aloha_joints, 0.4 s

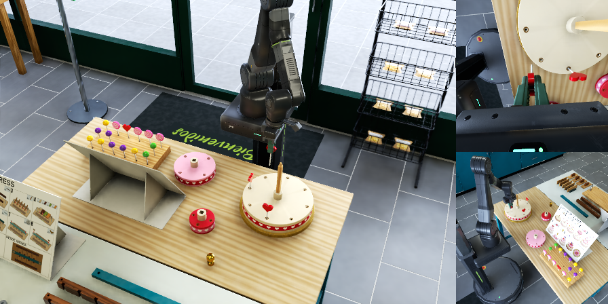R joints -44 26 111 -3 44 136, 361 192 198, 1 -5 -100, 100 2 1, 8. Torso joints 531. Base. Camera 1646 633 1346, -68 -33 -65, -43 90 -1
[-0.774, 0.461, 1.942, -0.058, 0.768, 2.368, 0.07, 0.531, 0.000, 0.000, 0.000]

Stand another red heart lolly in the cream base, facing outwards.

[-0.919, 0.547, 1.837, -0.040, 0.787, 2.499, 0.00, 0.531, 0.000, 0.000, 0.000]
